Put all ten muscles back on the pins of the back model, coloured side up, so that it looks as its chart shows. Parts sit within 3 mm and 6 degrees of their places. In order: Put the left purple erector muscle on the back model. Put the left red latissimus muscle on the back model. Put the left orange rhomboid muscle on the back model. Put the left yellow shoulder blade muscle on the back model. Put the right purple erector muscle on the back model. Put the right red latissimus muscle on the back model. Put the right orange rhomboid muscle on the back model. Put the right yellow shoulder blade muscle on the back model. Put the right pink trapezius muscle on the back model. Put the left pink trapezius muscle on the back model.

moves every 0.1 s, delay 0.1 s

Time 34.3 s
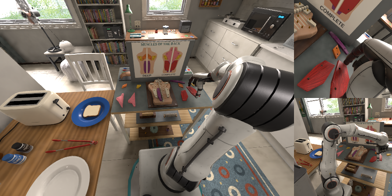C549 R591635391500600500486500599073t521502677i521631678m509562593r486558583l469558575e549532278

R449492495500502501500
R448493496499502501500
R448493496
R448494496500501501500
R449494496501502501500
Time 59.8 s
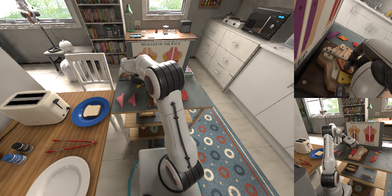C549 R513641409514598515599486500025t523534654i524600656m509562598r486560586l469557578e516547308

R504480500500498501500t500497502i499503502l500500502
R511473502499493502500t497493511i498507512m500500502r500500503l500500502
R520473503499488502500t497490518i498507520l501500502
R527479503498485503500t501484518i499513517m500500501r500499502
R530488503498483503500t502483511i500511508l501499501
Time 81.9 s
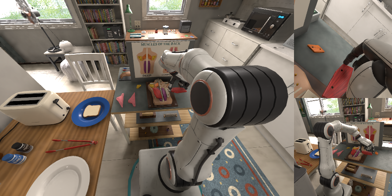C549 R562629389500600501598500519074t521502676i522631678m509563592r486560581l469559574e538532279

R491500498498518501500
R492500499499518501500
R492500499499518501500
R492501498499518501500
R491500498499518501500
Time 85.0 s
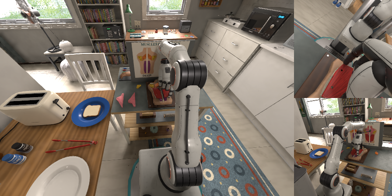C549 R541631387499600499511500401074t522502677i522631678m509563592r486560581l469559574e537549318

hold
R501499500
R502500500
R502501500
R501502499t502507501i499493501
R500503499501499501500
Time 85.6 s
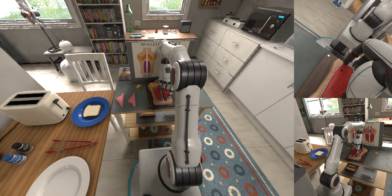C549 R542631387499600499511500401074t522502677i522631678m509563592r486560581l469559574e538550318

R500504499
R501504499500500500500
R500504499t499506500
R500503499
hold
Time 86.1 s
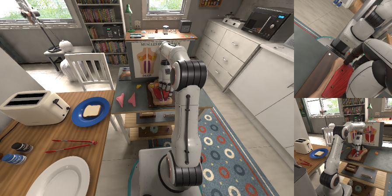C549 R541634387499600500512500401074t523502677i521631678m509563592r486560581l469559574e538550318

hold
Rt499506500i500495500
Rt500502500i500498500
Rt500499500i500501500
R500498499t500499500i500501500
R501493500t500498500i500502500
R503489501501498500500t500498500i500502500
R508490504501492499500t500494500i500505500m500500502r500499502l500499502
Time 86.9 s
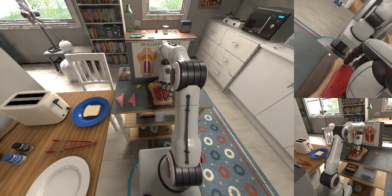C549 R542633387499600500512500401077t522500676i521633678m509563592r486560581l469559574e538550318

R513494508501486498500t499505500i501497500m500499514r500497512l501497511
R515497510502484497500t499512500i501489500
R516498509502483497500t499513500i500488500
R515499509502483498500t500512500i500488500
R515499510503484498500t500512500i500488500
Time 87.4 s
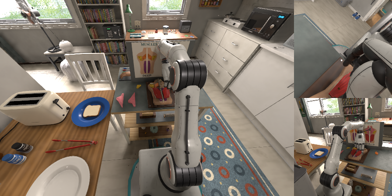C549 R549630392501600503539502408063t521509676i521624678m509562605r486557593l470555585e537549317

R516499510503484498500t500511498i500488495
R516499510503484498500t500509494i500488487
R515500510503484498500t500509487i502488479
R515499511503483498500t501508484i502493487
R516500511503483498500t500503492i501497492
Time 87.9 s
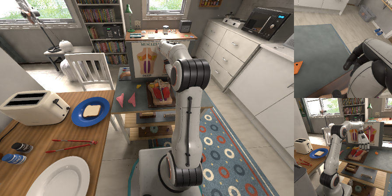C549 R559631399502600508568505427032t522528664i523601658m509562606r486557593l470555585e537546313

R516500512504484498500t501505491i500499498
R516500512504484499500t501504496
R516501512504484499500t502502497
R517501512504484499500t501500499
R516503513504484500500t500500498
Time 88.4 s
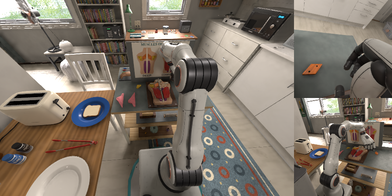C549 R567632407500599514587507452028t524532656i523600656m509562606r486557593l470555585e539543309

R516504513504483500500
R517506513504484500500
R517508514504484500500
R517511514504484500500
R517517514504484500500
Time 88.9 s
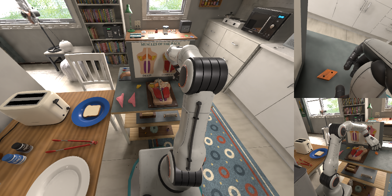C549 R575636415495598518597509479027t524533655i523600656m509562606r486557593l470555585e541541306

R515524513504485501500
R510527509503490501500
R506524504502495500500
R502514501
R501505499
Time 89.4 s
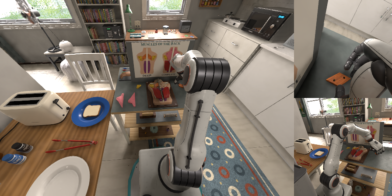C549 R581648420490597520599511499027t524533655i523600656m509562606r486557593l470555585e544543308

R500499499501500500500
hold
R500500499
R500502499
R500504499
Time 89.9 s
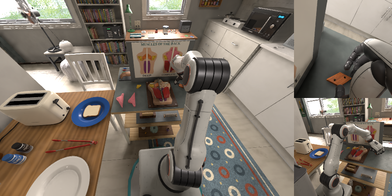C549 R581649420490597521599511500027t524533655i523600656m509562606r486557593l470555585e544543308

R500506499
R500507499
R500505499
Rt500505500i500497500
R500500499t501510500i501492500
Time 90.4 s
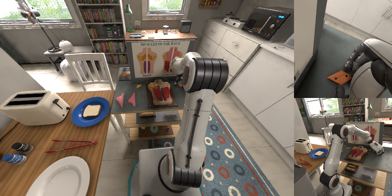C549 R581652420490597521599511500026t524533655i523600656m509562606r486557593l470555585e545543309

Rt501513500i502488500
R500500499t501510500i502488500
Rt499496499i500500499
Rt500498498i500498497m500500498r500501498l500500498
R500500499t500500498i500498497m500499495r500500496l501500496
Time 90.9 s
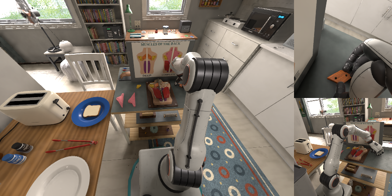C549 R581652420490597521599511500017t524539655i525593657m509562606r486557593l470555585e545543309

R500494499t500504499i500496499r500500496
R499486499m500500495r500500496l501501496
R495476498m500500495r500500496l501501496
R489469497501499500500t501504499r500501496
R478470494500498501500m500500496r500501496l500501497
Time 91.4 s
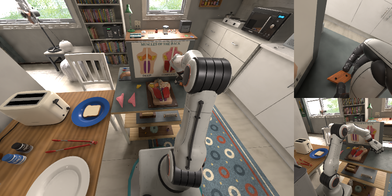C549 R579645420490597521599511500016t524539654i524592656m509562597r486557587l470556578e544542307

R468474492500497502500m500500496r500501497l500501497
R461482490500497503500
R457489489500497503500m500501497r499502498l500501498
R456495489499496504500
R455497489499496504500
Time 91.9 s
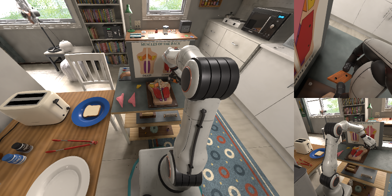C549 R559635415485597521599514505016t524539654i524592656m509562592r486559583l470558575e539537297

R456500489500496503500
R459504489500496503500
R468508491499497503500
R480510495499498503500
R491508497
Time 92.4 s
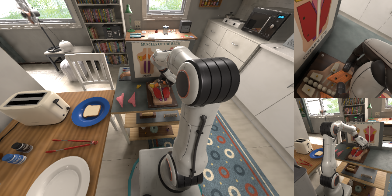C549 R538637410480596520598518511017t524539654i524592656m509563592r486560582l469558574e535535293

R498502498
hold
hold
hold
R500500499501502502500
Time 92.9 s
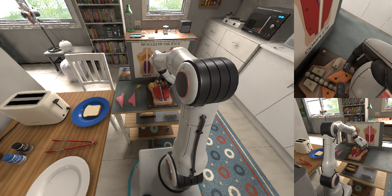C549 R537638410478596519597520511017t524539654i524592656m509563592r486560582l469558574e535535293

R500501499501504503500
R500502499
R500503499
R500504499
R501503499
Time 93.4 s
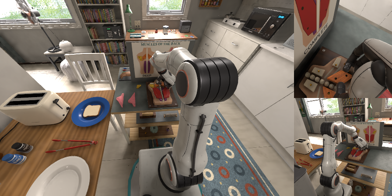C549 R537640410477595521597522508017t524539654i524592656m509563592r486560582l469558574e535536293

R501503499
R500503499t500503499r500501499
R500499499t500501500i500499500r500500499
Rt500499500i500501500r500499500
Rt500498500r500500501
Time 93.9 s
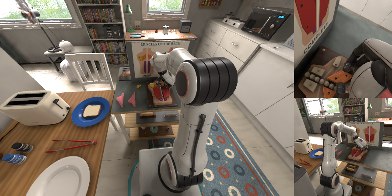C549 R537640410476595521597522508017t524539654i524592656m509563592r486560582l469558574e535536293

Rt500497500i500502500
Rt499497500i499503500
Rt499495501i499505500
hold
Rt499496501
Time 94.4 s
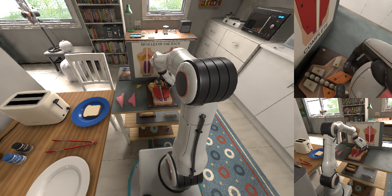C549 R537640410477595521597522508023t524535654i524596656m509563592r486560583l469558574e535536293

R501498500i500502500
R501491499
R499482499t500498500i500504500m500500502r500499501l500499502
R493473499500499500500t498495508i498507508m500499507r500498506
R485470499499498499500t497492516i498512519m500499510r500498506l501496505
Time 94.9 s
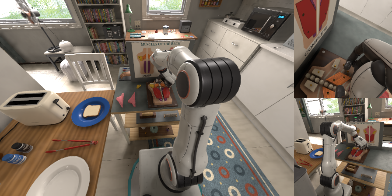C549 R536635410476595521597522508029t523531655i524601656m509563593r486559583l469558575e535535292

R472474499497497498500t499488519i499509518m500500509r500499506l501497505
R460481499496497497500t501486512i500513511m500500506r500500506
R454490500496496497500t502485505i500515504m500500504r500500503l501500503
R452497501496496497500r500500503l501500502
R451501501495496497500t500494500l500500502
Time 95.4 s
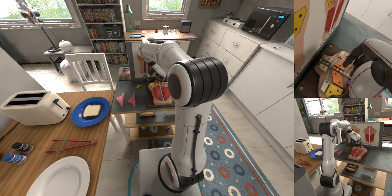C549 R517624409480597514598518513060t523511676i522623678m509562605r486557592l470554582e530536293

R451504502495495498500t500496500l500501502
R451507503496495498500t499497501
R452508504496495498500l500501502
R452509505496495497500t499500500
R453511505496496497500
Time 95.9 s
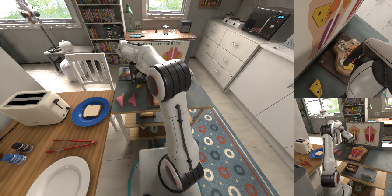C549 R490627410486599504597513519067t522505677i521626678m509562605r486557594l470555584e518544304

R454515506497496498500
R457518506497496498500
R469520504498497499500
R481519503499498500500
R493511502
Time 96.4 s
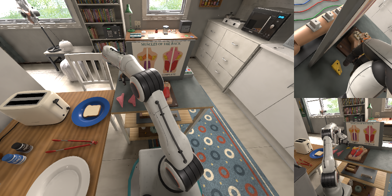C549 R469637412492600498597508524067t521506676i522627678m509562605r486557594l469556585e504558316

hold
hold
R501499499
R501500499
R501504499
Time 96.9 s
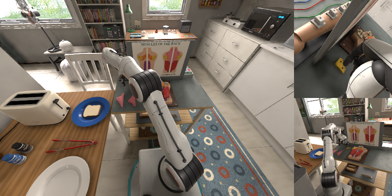C549 R468639413491600498596509525067t521506676i522627678m509562605r486557594l469556585e502560317

R501509500
R501510500
R501508499
R501504499
R500502499
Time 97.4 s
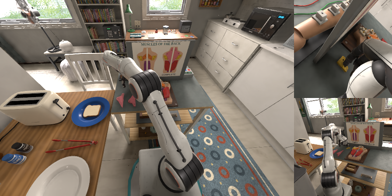C549 R468643413491600498596509525067t521506676i521626678m509562605r486557594l469556585e502560317

R497502495
R493501491
R486501485
R480501480
R478501477
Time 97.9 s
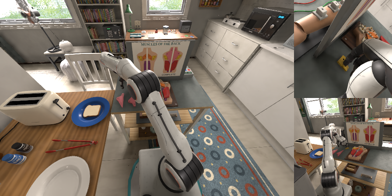C549 R463644409492600498596508525068t521506676i522629678m509562605r486557594l469556585e500560316

R480501477
R484500482i499497500
R489500488
R495500494
hold
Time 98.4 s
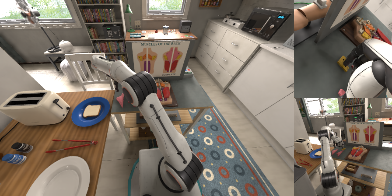C549 R455644400492600499596508525067t521506676i521627678m509562605r486557594l469556585e497558312

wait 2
Ri501498501
R501499498
R501497499
R500494499
R501492500501500500500i500500499
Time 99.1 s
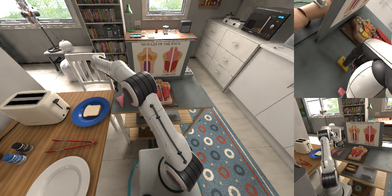C549 R455643400491600498596509525066t521506676i522625679m509562605r486557594l469556585e497558311

R503492500501500500500t500507500i500497499
R506495501500502501500t500512500i500492499
R510497503499503501500t500513500i500487498
R513498504499504500500t500510496i500487492
R515500505500505500500t500509490i501487484
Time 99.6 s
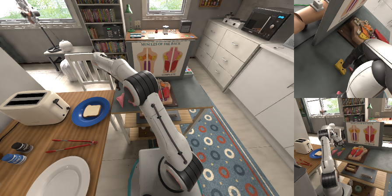C549 R458641401491600498597509522048t522518676i522614676m509562605r486557594l469556585e498557312

R517502505500506501500t501510483i502490482
R518503505500506501500t500506488i500496491
R518504505500506501500t501504490i501498495
R517506505500506500500t501505494i500497498
R515507504499505500500t501502495i500499498
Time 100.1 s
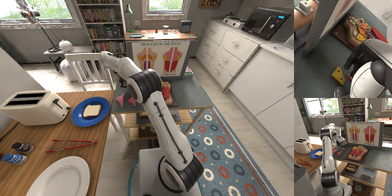C549 R466643404489599499599511511030t523530658i523601658m509562605r486557594l469556585e502557314

R512508503499504500500t502500498
R509509502500503500500t500499500
R506508501t500499500i500501500
R504506501t499500500
R502503500
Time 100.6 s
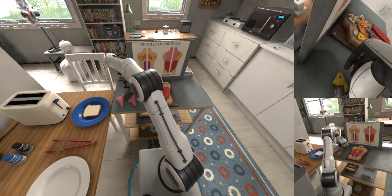C549 R471648406489599499599511505028t524532655i523601657m509562605r486557594l469556585e503559317

hold
hold
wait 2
R501502499
R501505499500500501500
R500507499
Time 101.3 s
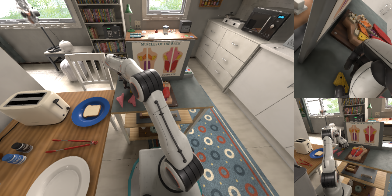C549 R471649406489599499599511505028t523532655i523601657m509562605r486557594l469556585e503559317

R501506499
R501504499
R501501500t500506500i500497500
R501500500t501511500i501492500
R501501499t501514500i501488500
